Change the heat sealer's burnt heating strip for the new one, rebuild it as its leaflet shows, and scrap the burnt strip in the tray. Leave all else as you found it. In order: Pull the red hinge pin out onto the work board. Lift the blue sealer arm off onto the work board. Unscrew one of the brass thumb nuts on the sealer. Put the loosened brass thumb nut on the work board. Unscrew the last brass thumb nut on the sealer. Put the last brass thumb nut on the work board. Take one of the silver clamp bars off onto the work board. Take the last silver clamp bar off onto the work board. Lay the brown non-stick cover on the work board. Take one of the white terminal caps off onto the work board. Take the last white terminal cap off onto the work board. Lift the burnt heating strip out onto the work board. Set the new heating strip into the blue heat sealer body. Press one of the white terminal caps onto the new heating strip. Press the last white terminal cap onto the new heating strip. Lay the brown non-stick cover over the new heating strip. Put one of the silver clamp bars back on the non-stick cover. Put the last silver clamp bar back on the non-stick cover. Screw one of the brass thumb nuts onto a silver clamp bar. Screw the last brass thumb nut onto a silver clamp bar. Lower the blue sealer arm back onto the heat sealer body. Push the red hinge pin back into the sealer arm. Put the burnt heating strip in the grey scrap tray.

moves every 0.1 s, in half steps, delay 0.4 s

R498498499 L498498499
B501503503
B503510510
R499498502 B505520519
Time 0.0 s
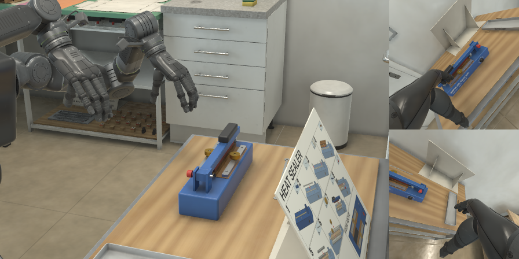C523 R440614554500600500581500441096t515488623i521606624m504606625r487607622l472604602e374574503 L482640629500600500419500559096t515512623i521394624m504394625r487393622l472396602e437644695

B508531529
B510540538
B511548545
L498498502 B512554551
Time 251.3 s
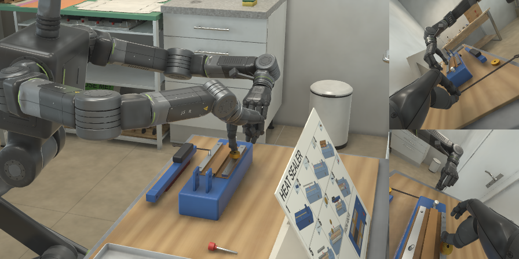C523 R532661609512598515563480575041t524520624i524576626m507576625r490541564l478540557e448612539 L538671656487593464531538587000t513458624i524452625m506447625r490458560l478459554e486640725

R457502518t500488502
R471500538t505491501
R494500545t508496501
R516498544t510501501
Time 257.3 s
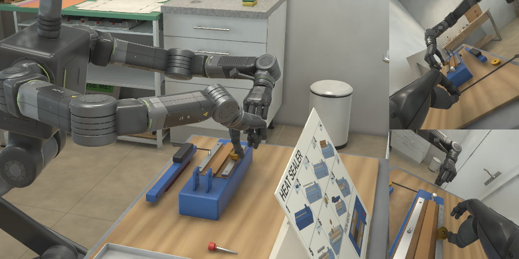C523 R531663602512598515563481576042t511519624i524576626m507576625r490541566l479539560e445614536 L538671656487593464531538587000t513458624i523452625m506447625r490458560l478459554e486641725

R521498536t503506500
R536498518t502508500
R540500502t501515500
R540500481t498521500
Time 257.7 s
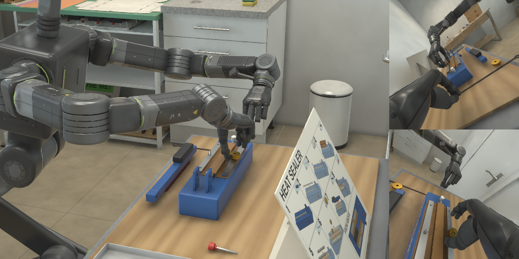C523 R524663606512598515562481576052t513509625i524576626m507576625r490541566l479539560e442612534 L538671656487593464531538587000t513458624i523452625m506447625r490458560l478459554e486640725

R529500467t494527499
R511500459t491529499
R491502461t488530498
R475500478t484527497e473498474
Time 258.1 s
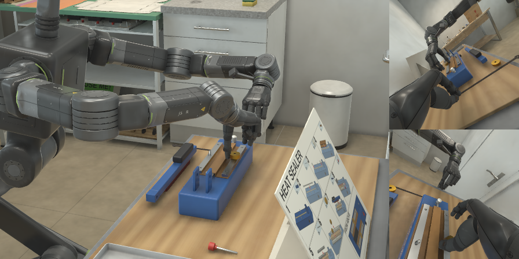C523 R529663608511598514563482576063t524499624i524576626m507576625r490541566l479539560e447612538 L537671655487593465531538587000t513458624i524452625m506447625r490458560l478459554e486640724

R472498496t481523497e476492479
R476494519t480521497e490488492
R488494535t482518496e506492506
R507494543t484517495e520494518
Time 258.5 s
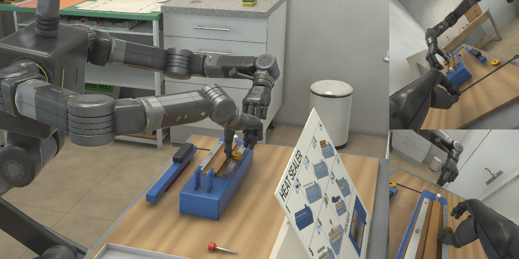C523 R528663603511598514563482575048t532514624i524576626m507576625r490541566l479539560e445614536 L538671656487593464531538587000t513458624i524452625m506447625r490458560l478459554e486640724

R527492538t487515495e531498528
R543494519
R542498496t497496501
R530498476t508486504
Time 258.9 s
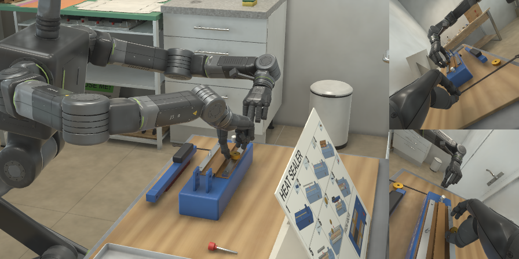C523 R524664606511598514563482576041t515521624i524576626m507576625r490541566l479539560e442612534 L538671655487593465531538587000t513458624i524452625m506447625r490458560l478459554e486641724

R514494464t510484504
R493496460t508488503
R475498466t504494501
R459500482t504493501
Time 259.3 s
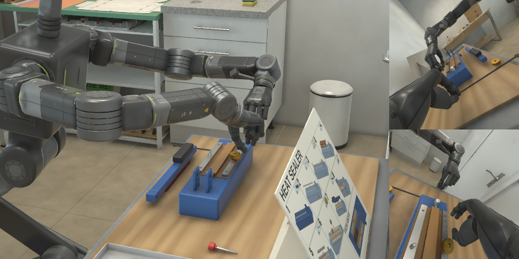C523 R532663609512598515563481576029t505532621i524576626m507576625r490541566l479539560e448613539 L538672656487593464531538587000t513458624i524452625m506447625r490458560l478459554e486640725

R452500498t504492501e472488477
R455498510t506493501
R466500509498500504500t507497501
R486506496487500513500t503501500
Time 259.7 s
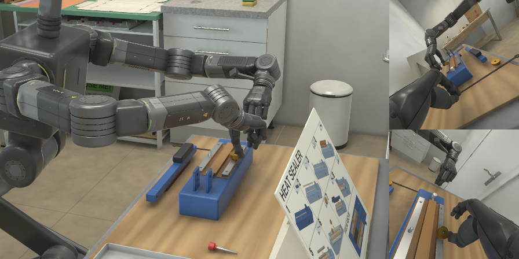C523 R531663602513598515562481576040t512522624i524576626m507576625r490541566l479539560e445614536 L538671656487593464531538587000t513458624i524452625m506447625r490458560l478459554e486640725

R502512483478500518500t499503500
R504508486483500515500
hold
R497496499498500501500
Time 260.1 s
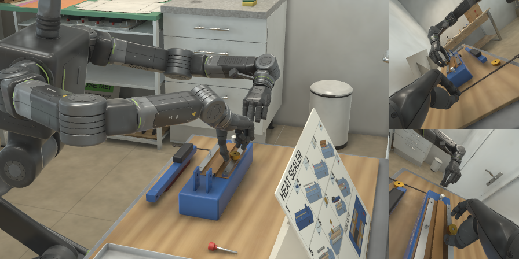C523 R523663602511598513562482576047t516514625i524576626m507576625r490541566l479539560e441612533 L538671656487593464531538587000t513458624i524452625m506447625r490458560l478459554e486640725

hold
hold
hold
R501492506513500490500t499501499
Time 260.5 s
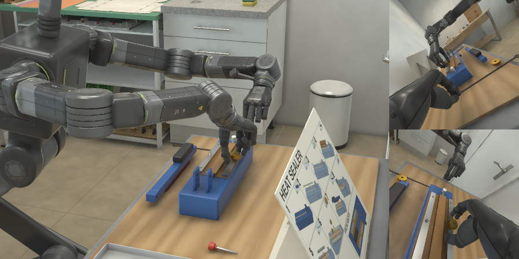C523 R524665600503600504563494577045t516517625i524576626m507576625r490541566l479539560e444610535 L538671656487593464531538587000t513458624i524452625m506447625r490458560l478459554e486640725

R504486511522500482500
R501488525519500484500
R497492539508500490500t498502500
R503496549
R517496545e531492528
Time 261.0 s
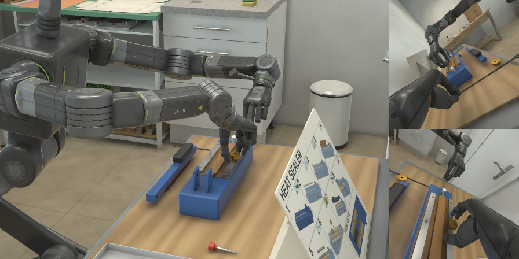C523 R524664600505600506563492577045t516516625i524576626m507576625r490541566l479539560e443610535 L538671656487593464531538587000t513458624i524452625m506447625r490458560l478459554e486640725

R534498526t501506500
R544498507t500510500
R540500481t496513499
R526498461t492508499
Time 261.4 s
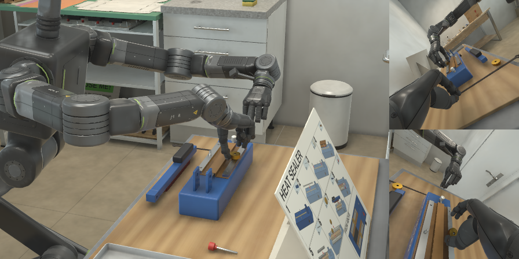C523 R525663606512598514562481576049t514512624i524576626m507576625r490541566l479539560e443613534 L538671655487593465531538587000t513458624i524452625m506447625r490458560l478459554e486640725

R500500453t492502499
R478500459t495497500
R461500477t497493501
R454500497t500491502e475490478
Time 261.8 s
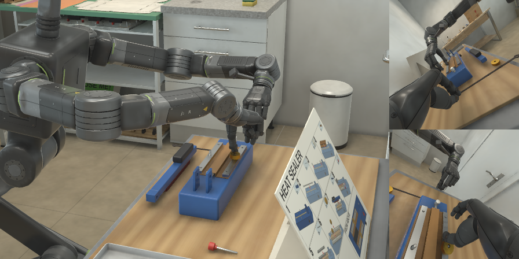C523 R532662609512598515562481576041t521521624i524576626m507576625r490541566l479539560e448613539 L538671656487593464531538587000t513458624i524452625m506447625r490458560l478459554e486640725

R458500520t503489502
R470500539t508491502
R491500547t512495501
R511498547t514502501
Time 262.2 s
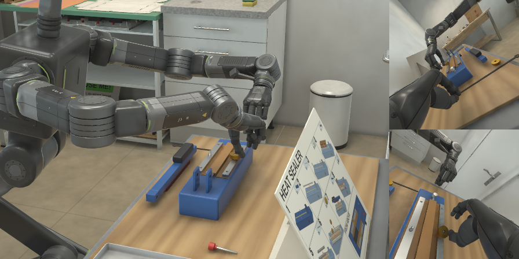C523 R530662602513598515562480576035t510526623i524576626m507576625r490541566l479539560e444615535 L538671656487593465531538587000t513458624i524452625m506447625r490458560l478459554e486640725

R533496529t510509500
R542498508t506512500
R540498488t503520500
R529498474t498527499
